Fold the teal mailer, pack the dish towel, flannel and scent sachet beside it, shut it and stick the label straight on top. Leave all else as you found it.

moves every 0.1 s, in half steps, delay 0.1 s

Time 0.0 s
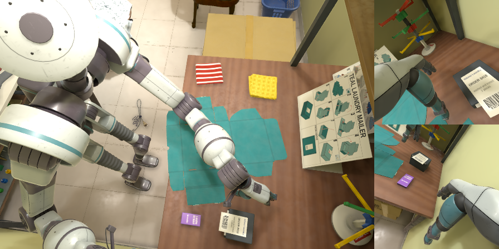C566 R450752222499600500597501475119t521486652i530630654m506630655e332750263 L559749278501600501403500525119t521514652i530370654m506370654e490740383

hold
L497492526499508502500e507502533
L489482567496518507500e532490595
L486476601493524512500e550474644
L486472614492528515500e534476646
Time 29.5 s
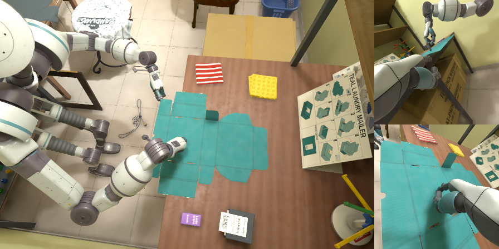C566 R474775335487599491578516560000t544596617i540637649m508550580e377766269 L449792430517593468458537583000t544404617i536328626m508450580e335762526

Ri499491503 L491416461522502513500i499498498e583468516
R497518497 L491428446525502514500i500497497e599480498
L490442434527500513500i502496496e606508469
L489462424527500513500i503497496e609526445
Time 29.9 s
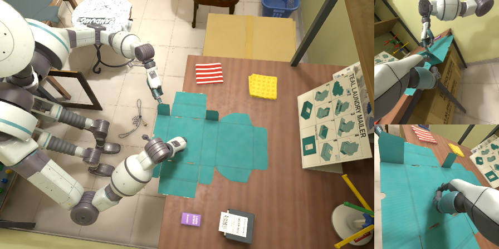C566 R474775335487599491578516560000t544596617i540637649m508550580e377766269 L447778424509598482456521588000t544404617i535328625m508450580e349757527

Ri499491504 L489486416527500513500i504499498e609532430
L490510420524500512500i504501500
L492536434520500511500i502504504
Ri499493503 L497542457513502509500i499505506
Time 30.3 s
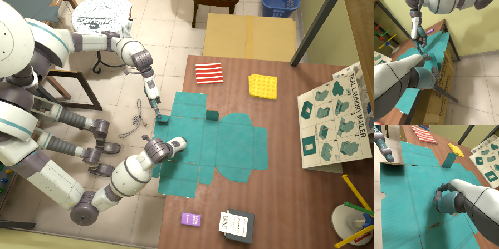C566 R474775335487599491578516560000t544596617i540637650m508550580e377766269 L444774409500600500455500589000t544404617i539326623m508450580e370763515

Ri499493502 L499526480i496505506
L502490506498500499500i494505506
L505452534488500493500i494501501
Ri499492502 L511438563481500491500i496497497
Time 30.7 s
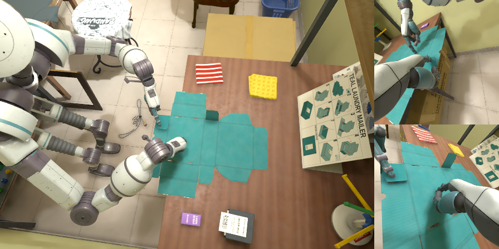C566 R474775335487599491578516560000t544596617i540637650m508550580e376766269 L443778404497600506455494589000t544404617i535331629m508450580e374765510

Ri499491503 L515456591476500488500i501495494e416458581
L517490607476498488500i504497496e389462580
Ri498490503 L520518611478494489500e381470566
L523540599481486491500e384486540
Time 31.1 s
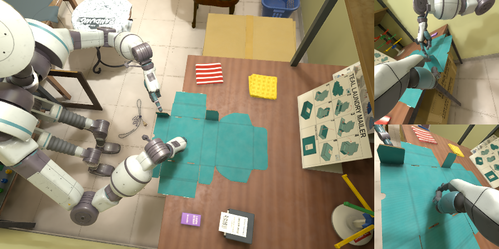C566 R474775335487599491578516560000t544596617i540637650m508550580e376766269 L446769423506599488455513588000t544404617i535328625m508450580e354756527

L526562586483478490500i501500500e387510512
L524582572484474488500
L516598558484474488500
Ri499490503 L513606548484478486500
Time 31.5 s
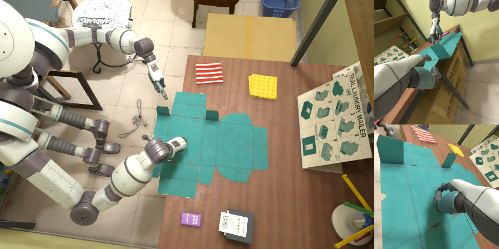C566 R474775335487599491578516560000t544596617i540637649m508550580e376766269 L451782439516596477444528578000t544404617i536328625m508450580e331761527

L516608541486480485500
L531590529489484489500
L557552503494492493500e520540459
L568504490
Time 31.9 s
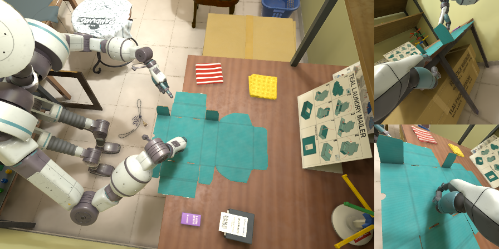C566 R474775335487599491578516560000t544596617i540637649m508550580e377766269 L456801446527591470438541567000t544404617i536328625m508450580e323769518

Ri499489504 L545460492502504499500
L520430497502508501500i500500501
L515416494502510501500i500502503
L521416486505512503500
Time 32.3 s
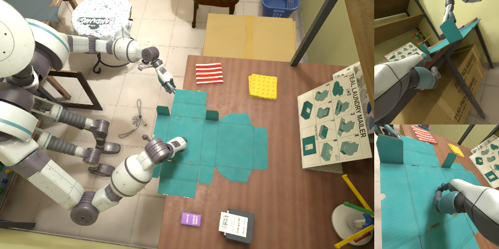C566 R474775335487599491578516560000t544596617i540637649m508550580e377766269 L464792444526592469441540570000t544404617i536329626m508450580e334766521

L525416479505514505500i500499499
L527416470508516506500i500496495e587468515
L525420456510518508500i500493493e599472506
L524426446511520509500i500493492
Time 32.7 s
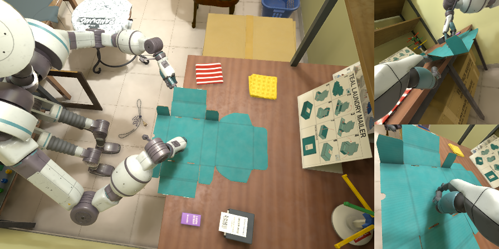C566 R474775335487599491578516560000t544596617i540636650m508550580e377766269 L469775439520594472447534577000t544404617i536329627m508450580e351760525

L525432439513520509500i501493492
R497518497492500508500 L524438435515522508500i502495494
L520444430517522510500
L515456427517520510500i503495494
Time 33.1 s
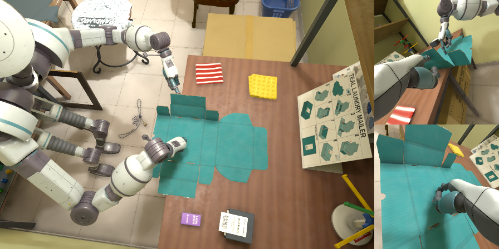C566 R474775335487599491578516560000t544596617i540636650m508550580e377766269 L473761427510597480458523588000t544404617i537323620m508450580e375754520

L507470428517514508500i502496495
Ri498489504 L501484442514508506500i501498497
L500492469i500501500
Li498506507
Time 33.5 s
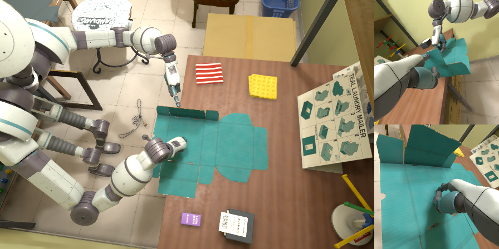C566 R474775335487599491578516560000t544596617i541636650m508550580e377766269 L473755415504600491464510593000t544404617i538320616m508450580e390752513

Ri498489503 Li497512513
Li497510511
Li498510510
Li499507506
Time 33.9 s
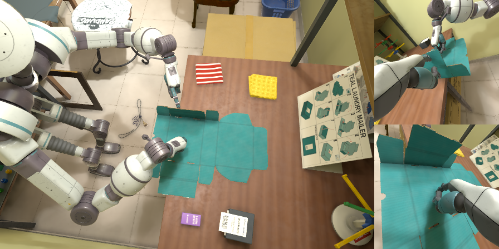C566 R474775336487599491578516560000t544596617i540636650m508550580e377766269 L473755415504599490464510593000t544404617i535331628m508450580e390752513

Li501501502
Li504494495
L501502498i506488488
Li505495494
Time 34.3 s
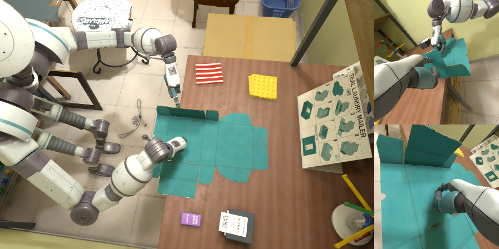C566 R474775335487599491578516560000t544596617i540636649m508550580e377766269 L473755415504599490464510593000t544404617i536331630m508450580e390752513

Ri498489504 L501502498i503495494
Li500495494
Li497494494
L503502503i494494493
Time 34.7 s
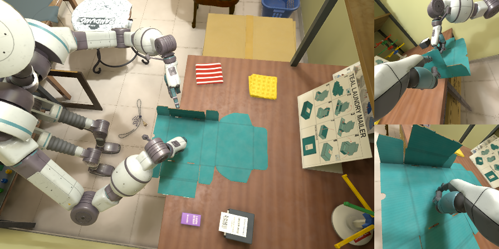C566 R474775335487599491578516560000t544596617i540636650m508550580e377766269 L473755414504599490464510593000t544404617i539328626m508450580e390752513

Ri498488503 L505494534507500502500i494495493
L506486569516496506500i496496494
L508482591521494509500i500501500
L509486595524492510500i504508508
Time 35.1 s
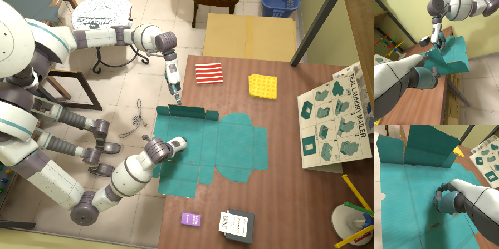C566 R474775335487599491578516561000t544596617i540636649m508550580e377766269 L474754421502600495463505593000t544404617i532322618m508450580e389748516

L509490595526492512500i509509510
R496516495 L505494592527490513500i509506507
R499510488495500505500 L484488571522488511500i501502503
R503500481498498501500i498488504 L458478545514488506500i497499499
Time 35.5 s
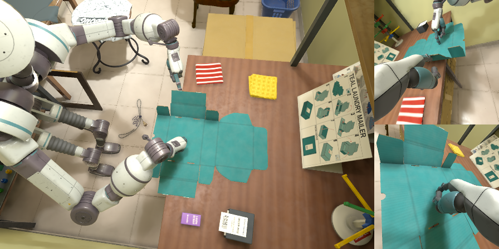C566 R474775335487599491578516561000t544596617i540636649m508550580e376766268 L474751444493599514457485589000t544404617i541330628m508450580e388736526

R507486471501496496500 L431466515509490504500i496498498e468476534
R509472466504494491500i499495502 L417458498505490503500i498498498
R511464464508494490500i501507498 L410456489501490502500
R511466466509494489500i502510497 L412458491500490500500
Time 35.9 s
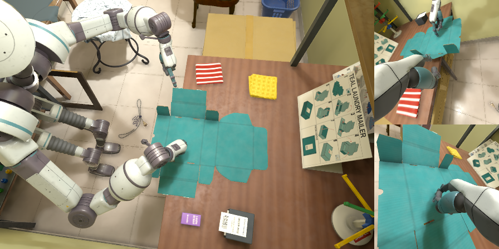C566 R476771330493600494577509564000t544596617i538625653m508550580e374765264 L460744447490598518451479584000t544404617i537329626m508450580e380730533

R507478479506496492500i501509497 L440472494500492500500
hold
R502500499i500502499
hold
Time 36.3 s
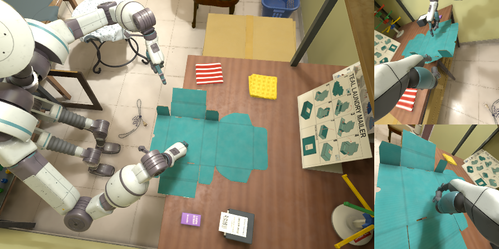C566 R477767326497600498575503566000t544596617i540636650m508550580e373764263 L450739446490598518447479582000t544404617i537328626m508450580e377727536

hold
hold
L498498501
L498498501
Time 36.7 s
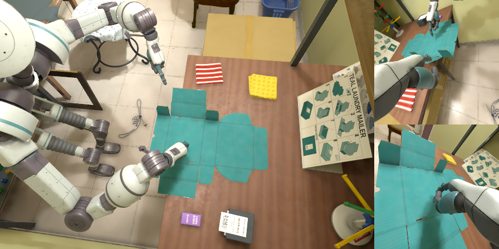C566 R477767326497600497575504565000t544596617i540636649m508550580e373764263 L450739446489598518447479582000t544404617i537328626m508450580e377727536

hold
hold
Ri493496502
Ri494517492
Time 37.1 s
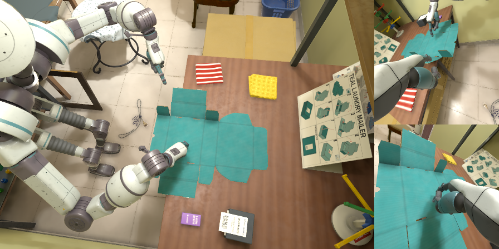C566 R477767326497600497575504565000t544596617i539636649m508550580e373764263 L450739446489598518447479582000t544404617i537328626m508450580e377727536

Ri497517492
Ri500516491
Ri501513491
Ri501513491
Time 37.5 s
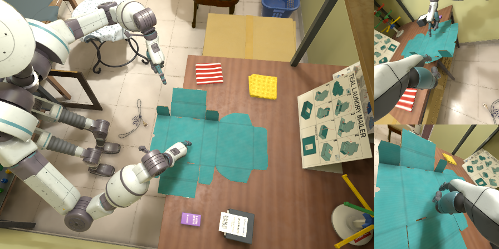C566 R477767326497600497575504565000t544596617i535654641m508550580e373764263 L450739446489598518447479582000t544404617i537328626m508450580e377727536

Ri501513490
Ri501509492
Ri501506494
Ri501506494
hold
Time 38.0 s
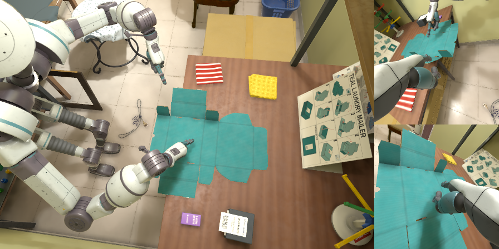C566 R477768326497600497575504565000t544596617i536669629m508550580e373764263 L450739446489598518447479582000t544404617i537328626m508450580e377727536

Ri500504495
Li502521517
Ri500502498 Li504530522
Ri501504496 Li503526517
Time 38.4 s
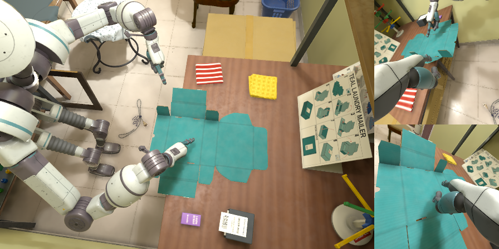C566 R477768326497600497575504565000t544596617i536672626m508550580e373764263 L450739446489598518447479582000t544404617i537333631m508450580e377727536

Li501514507
Ri500501499 Li500508503
Li500505502
hold
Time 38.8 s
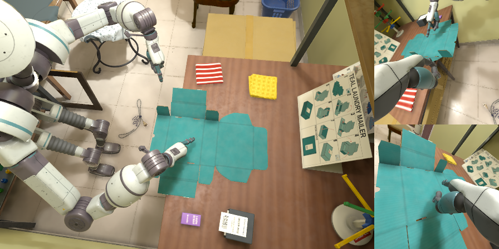C566 R477768326497600497575504565000t544596617i537675623m508550580e373764263 L450739446489598518447479582000t544404617i540362649m508450580e377727536

hold
Ri500499500
R502502493502500499500 L498500494
R517504462503492497500i500498502 L495500460500498500500
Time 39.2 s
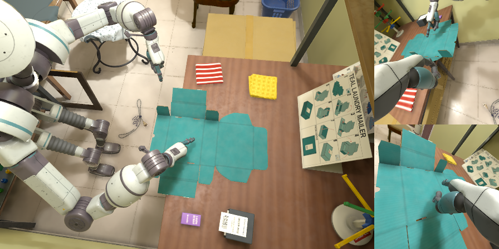C566 R477768326497600498575503566000t544596617i537673624m508550580e373764263 L450739446489598518447479582000t544404617i540364649m508450580e377727536

R531508425505484496500 L494500419500496500500
R542508403505480496500 L494500396500496500500
R543512399505480496500e502480479 L493500392500496500500
R542508403507480494500 L492500396500496500500
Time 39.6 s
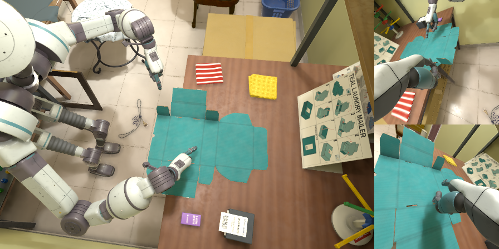C566 R485769309500600501567499575000t544596617i537672626m508550580e372760257 L448739427488598517445479581000t544404617i540364649m508450580e391735524

R541508406505480495500 L491500399500494500500
R540506404505480495500 L492500396e571516427
R540510404505480496500 L492502394498496501500e567498434
R542510403505478495500 L492506396498494501500e562502431
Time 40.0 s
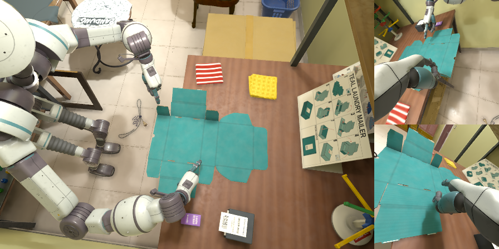C566 R493771289503600506555494584000t544596617i537672626m508550580e376754255 L447739406488598517442479579000t544404617i540364649m508450580e406739509

R543514407505478495500 L493514400e557498435
R541522416507476494500 L496536412498496501500e541500452
R538528427507474496500 L499560430e517514464
R531536448507474496500 L502584454e488536480
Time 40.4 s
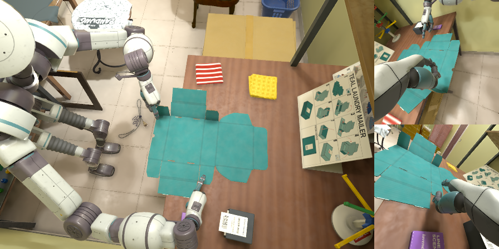C566 R502776272504599513539486591000t544596617i537672626m508550580e386746256 L446746387487598517440478577000t544404617i540364649m508450580e415739497

R528538467507474496500 L505598474
R523540479507476496500 L506604486498498499500
R522536482505478496500 L506602490
R513524488503486497500 L503578495
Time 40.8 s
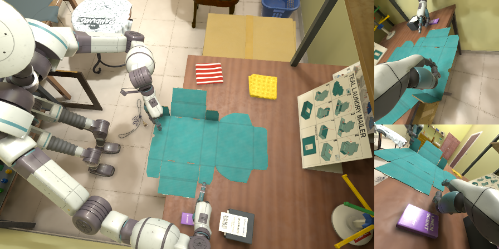C566 R507783267504598520522479595000t544596617i537672626m508550580e398737262 L447766382486598517439479576000t544404617i540364649m508450580e409748496

L502554499
R498500499498500501500 L499540502e476526503
R498500499 L499536502e477528500
L499538502e480522501
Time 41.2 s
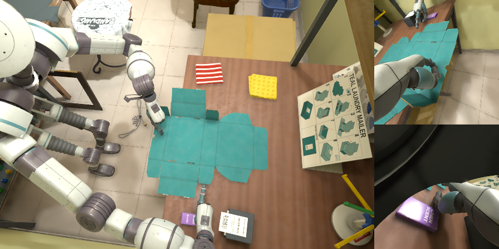C566 R507784266504598521519479596000t544596617i537672626m508550580e400736263 L447775382487598516439480577000t544404617i540363649m508450580e404754497

R503500503 L502536501
R505500526 L501526502
R505500548 Li500502501
R507500562
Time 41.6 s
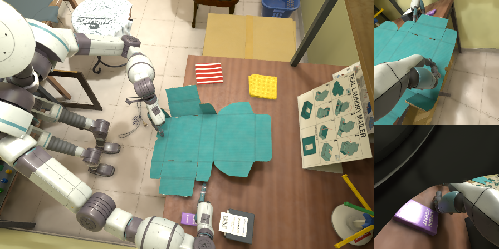C566 R508785271504598520519479596000t544596617i537672626m508550580e400738264 L447780382487598516439480577000t544404617i540363649m508450580e402756497

R508498558 L500498500i500502501
R506502538 L500480500
L502460499
R501500502 L509446495499500498500
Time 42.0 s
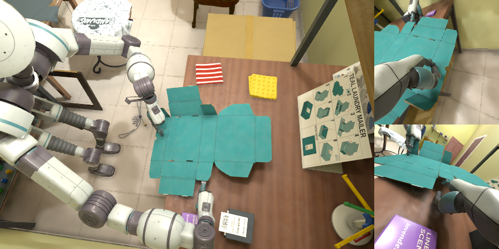C566 R509785279504598520519480596000t544596617i536672626m508550580e399741266 L447776382487598516439480577000t544404617i540365650m508450580e404754497

Ri500500499 L520448488497502497500
Ri500502498 L547470477492502494500i500499500
Ri500502497 L573494463485502490500
Ri500502497 L586508458482502486500
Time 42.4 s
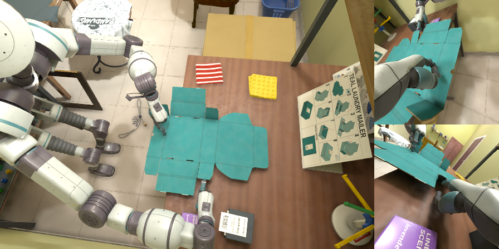C566 R509784279504598520519479596000t544596617i537673625m508550580e399741266 L454769379491599512439485578000t544404617i540364650m508450580e407752494

Ri500500499 L588510457481502484500
Ri500500501 L586512458481502484500
Ri500497504 L578518460482502486500
Ri499495506 L555532473487502489500
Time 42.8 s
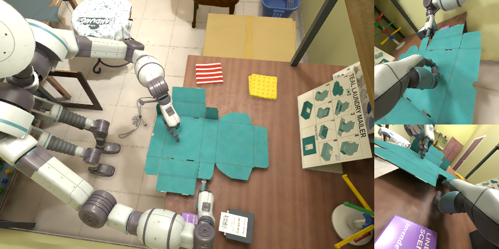C566 R509785279504598520519479596000t544596617i536673625m508550580e399741266 L474772368501600498440502580000t544404617i540364650m508450580e409756487

L529546486492502492500
Ri500499501 L511552495i500499499
Ri501503497 L501546498i500498499
Ri502505494 L500530500i500499499
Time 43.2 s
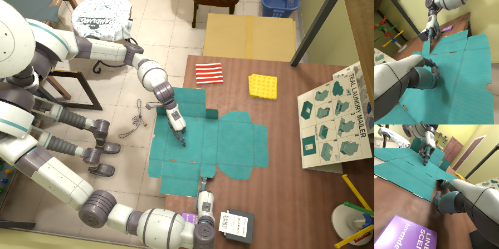C566 R509784279504598520519479596000t544596617i536669629m508550580e399741266 L478779366505600493441509580000t544404617i540363649m508450580e406760486

Ri502505494 L500526500
Ri502505494
Ri501505494 Li500502501
Ri499503497
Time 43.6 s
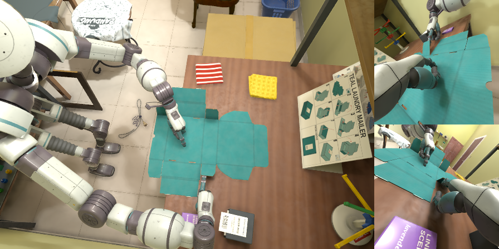C566 R509784279504598520519479596000t544596617i538675622m508550580e399741266 L478780366506599490441512580000t544404617i540363649m508450580e404761487

Ri498500501 Li499502501
R503504497i497496506
Ri497492509 Li500502502
Ri497492508 Li500503502
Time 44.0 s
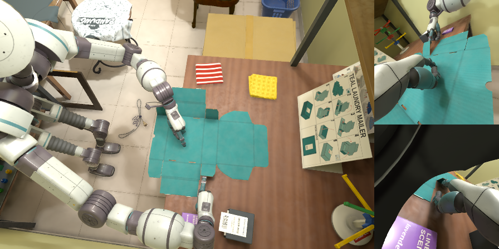C566 R509784279505598520519479596000t544596617i535671627m508550580e399741266 L478780366507599490441512580000t544404617i540363649m508450580e404761487

Ri500498502
Ri502505494
Ri504505494
Ri505505494
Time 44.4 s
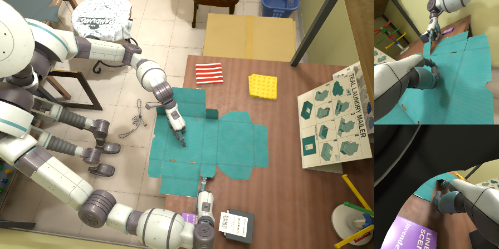C566 R509784279504598520519479596000t544596617i535670627m508550580e399741266 L478780366507599490441512580000t544404617i540364650m508450580e404761487

Ri505506493
hold
Ri499503497
Ri495499502
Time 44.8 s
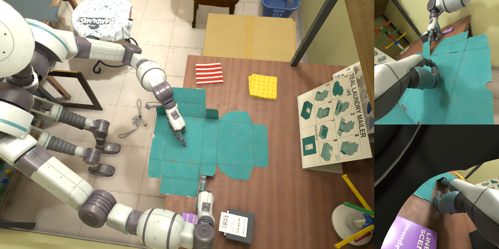C566 R509784279504598520519479596000t544596617i540676621m508550580e399741266 L478780366507599490441512580000t544404617i540364650m508450580e404761487

Ri492495506
R504502499i491494507e505504511
Ri494492508e509512526
Ri499494505e512518536
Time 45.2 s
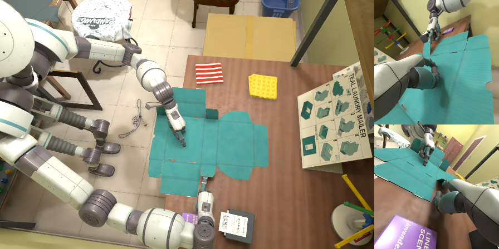C566 R509784279505598521519479596000t544596617i530669629m508550580e400742269 L478780366507599490441512580000t544404617i540364650m508450580e404761487

Ri506501499e513520538
Ri512505495e514516538
R503502497i513505494e514514538
Ri512504494e517510539 Li500503501e514492492
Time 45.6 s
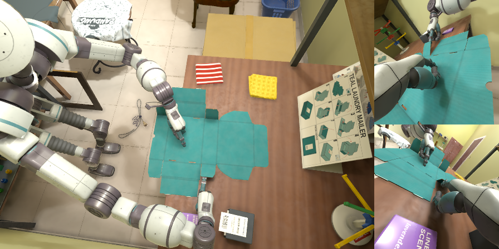C566 R509784279505598521519478596000t544596617i541670627m508550580e403746276 L478780366507599490441512580000t544404617i540364650m508450580e404761487

Ri505505493e517508539
Ri495506493e513506534
Ri488505496 Li500503501
R502502499i487497505
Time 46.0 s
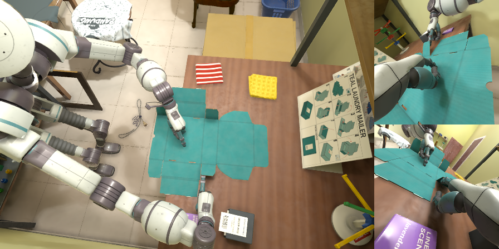C566 R509784279505598521519479596000t544596617i540677620m508550580e405747282 L478780366507599490441512580000t544404617i540364649m508450580e404761488

Ri487495506
Ri489493507
Ri496493506
Ri506496504
